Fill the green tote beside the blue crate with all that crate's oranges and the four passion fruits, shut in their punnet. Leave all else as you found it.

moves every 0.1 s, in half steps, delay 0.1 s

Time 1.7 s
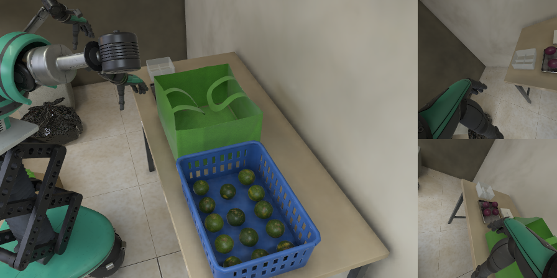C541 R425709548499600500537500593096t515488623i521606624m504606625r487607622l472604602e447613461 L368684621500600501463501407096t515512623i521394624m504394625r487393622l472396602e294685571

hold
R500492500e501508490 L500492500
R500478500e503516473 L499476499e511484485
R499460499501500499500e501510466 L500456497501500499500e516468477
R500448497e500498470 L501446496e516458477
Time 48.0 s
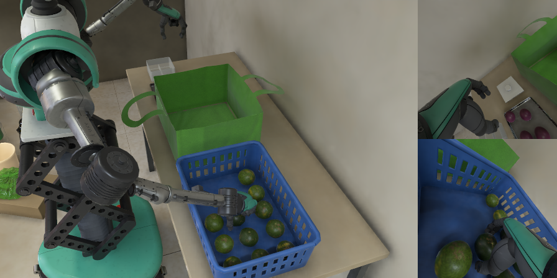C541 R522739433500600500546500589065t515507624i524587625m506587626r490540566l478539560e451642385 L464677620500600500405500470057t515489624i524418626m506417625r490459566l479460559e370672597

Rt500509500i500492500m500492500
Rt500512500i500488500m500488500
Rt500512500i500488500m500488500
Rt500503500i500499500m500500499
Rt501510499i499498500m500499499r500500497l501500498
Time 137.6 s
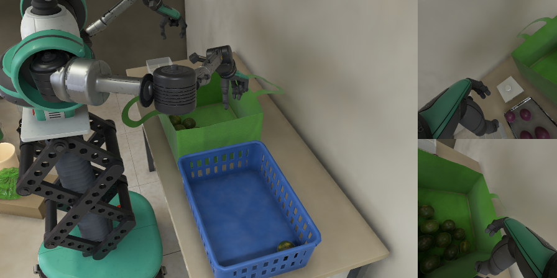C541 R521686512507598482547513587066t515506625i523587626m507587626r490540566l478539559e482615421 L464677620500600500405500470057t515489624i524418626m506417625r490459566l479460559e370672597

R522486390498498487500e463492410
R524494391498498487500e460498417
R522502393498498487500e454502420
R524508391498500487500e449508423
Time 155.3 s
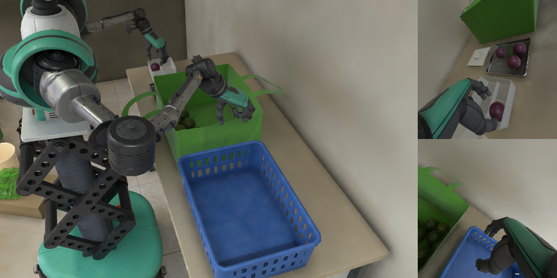C541 R519677478500600500595500530058t515510625i524583625m506583626r490541566l479539560e463626391 L437725655492600504408490539051t515486624i524420625m506420625r490460565l478461559e368664604

L512438460498466496500
L515458446498464496500
L514478437498466496500
L516490436500466494500
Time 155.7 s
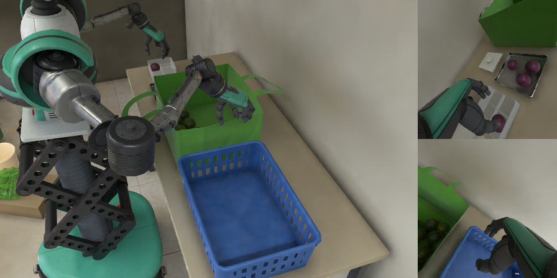C541 R519677478500600500595500530058t515510625i524583625m506583626r490541566l479539560e463626391 L440713644494600502401494513056t515489624i524418625m506417625r490460566l479461559e355667597

L514502434500466494500
L514510431500466494500
L514520429498464496500
L515528427498466496500e487536434
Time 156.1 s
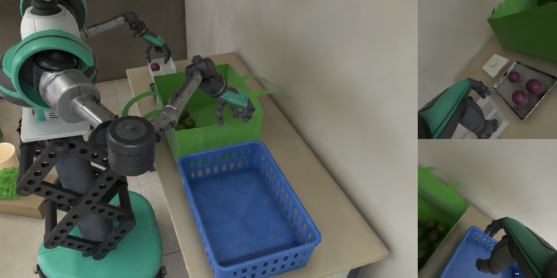C541 R519677478500600500595500530058t515510625i524583625m506583626r490541566l479539560e463626391 L444715630498600501401498487056t515489624i524418625m506417625r490460566l479461559e348673587

L517534428498470496500
L515534433500476497500
L508524459501486499500
hold
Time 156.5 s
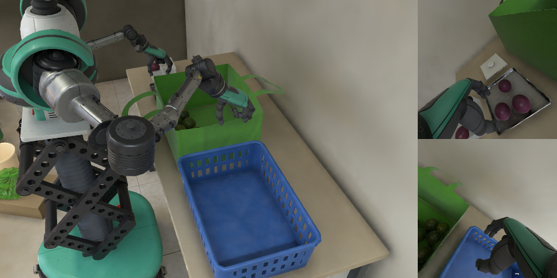C541 R519677478500600500595500530058t515510625i524583625m506583626r490541566l479539560e463626391 L446722617500600500405500470056t515489624i524418625m506417625r490460566l479461559e347679574

R499498501
hold
L500500500
hold
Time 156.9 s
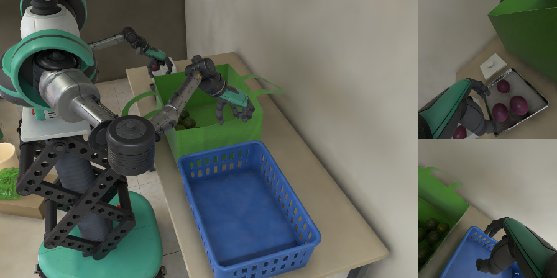C541 R519677478500600500595500530058t515510625i524583625m506583626r490541566l479539560e463626391 L446722617500600500405500470056t515489624i524418625m506417625r490460566l479461559e347679574

L499518499
L497552500
L497568500
L497558500
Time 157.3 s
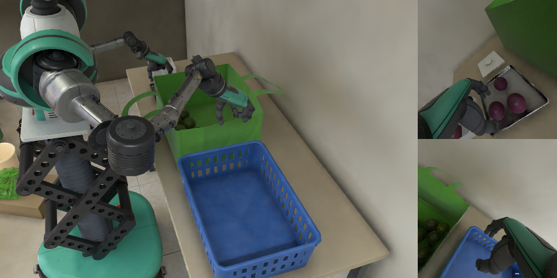C541 R519677478500600500595500530058t515510625i524583625m506583626r490541566l479539560e463626391 L446729617500600500405500470056t515489624i524418625m506417625r490460566l479461559e347679573

L499536499
hold
L500502500
hold
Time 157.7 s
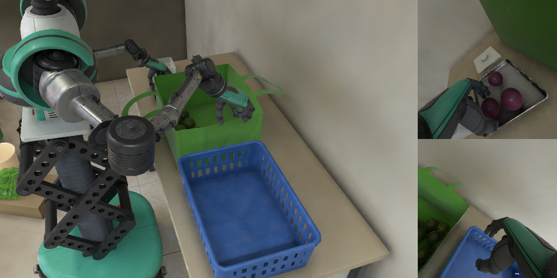C541 R519677478500600500595500530058t515510625i524583625m506583626r490541566l479539560e463626391 L446736617500600500405500470056t515489624i524418625m506417625r490460566l479461559e348680572

Lt500494500i500506500m500506500
Lt500488500i500511500m500511500
Lt500488500i500512500m500512500
Lt501496500i499502500m500501500
Lt501492499i499501500m500501499r500500498l500500498
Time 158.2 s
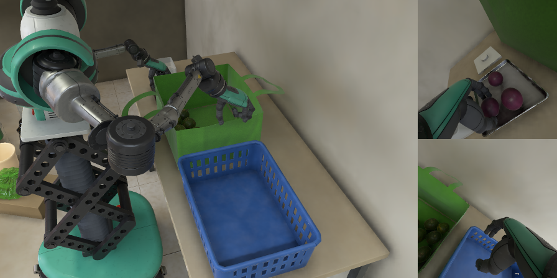C541 R519677478500600500595500530058t515510625i524583625m506583626r490541566l479539560e463626391 L446736617500600500405500470042t515483625i524426626m506425626r490460566l479461559e348680572

Lt501488498i499502499m500502498r500500497
L500490503t501490498m500504498l500500497
L500474503t500488498i499507499m500508499r500500497
L500454511500500497500t500489498r500500497l501500498
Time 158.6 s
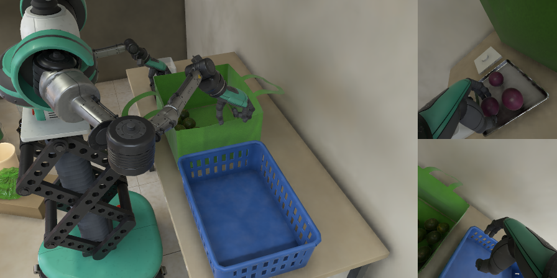C541 R519677478500600500595500530058t515510625i524583625m506583626r490541566l479539560e463626391 L446733617500600500405500470041t515480624i524424625m506424625r490460563l479461557e348680572

L498440523500500494500m500507499r500500497l501499498
L498434541504500490500i500506499r500500497l501499498
L500436559505500486500l500500498
L502450575505500480500r500499497l500500498
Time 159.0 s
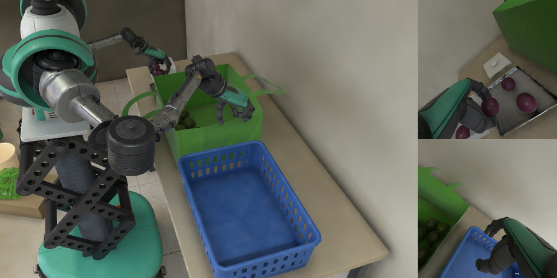C541 R519677478500600500595500530058t515510625i524583625m506583626r490541566l479539560e463626391 L446720625507600503405508470040t515480624i524426625m506425625r490460560l479460554e346677577

L507474587506500478500
L511502586505498483500e525502523
L515526573504498490500r499499499l500499498
L515542549
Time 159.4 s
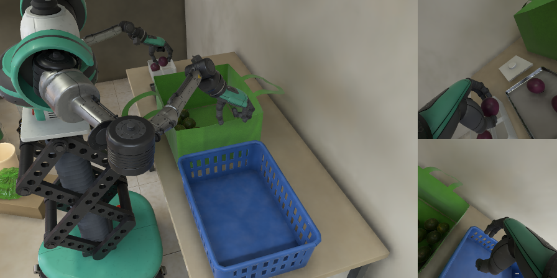C541 R519677478500600500595500530058t515510625i524583625m506583626r490541566l479539560e463626391 L449719643519598506407520470040t515480624i524426625m507425625r490459557l479460552e351677582

L511548524501500499500
L505546507t500494499i500503499m500503499l500500501
L501538501t501500500i500501500m500501500r501500500
L500524500t500501500i500499500m500499500
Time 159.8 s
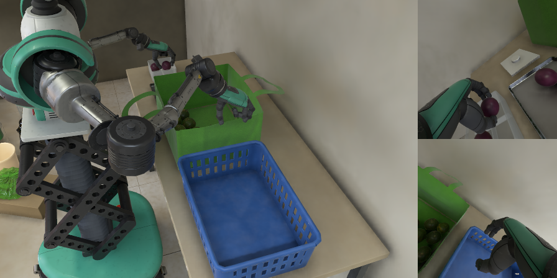C541 R519677478500600500595500530058t515510625i524583625m506583626r490541566l479539560e463626391 L450728646520598506407520470040t515481624i524426625m507425625r490459557l478459552e354678583

L500510500t500501500i500498500m500498500
Lt500501500i500497500m500497500
Lt500504500i500496500m500496500r500501502l500501501
L499500499i500496500r499500504
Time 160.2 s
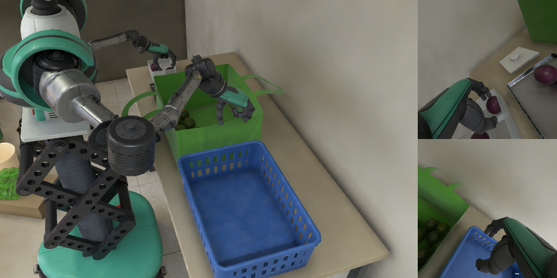C541 R519677478500600500595500530058t515510625i524583625m506583626r490541566l479539560e463626391 L450730646520598506407521470046t515483625i524423625m507422625r491459558l478459552e355678583

Lr499501503l501503503
Lm500498500r499499504l501501505
Lr500500504
hold
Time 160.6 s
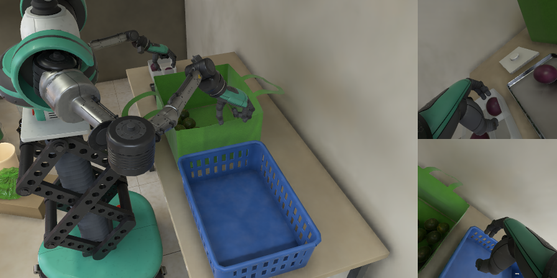C541 R519677478500600500595500530058t515510625i524583625m506583626r490541566l479539560e463626391 L450730646520598506407521470051t515486625i524420625m507421625r490459562l479461556e355678583

Lr500500502l500500502
Lr500500502
Lm499499500
L499496499r500501501l500500501
L498476493
L499456483
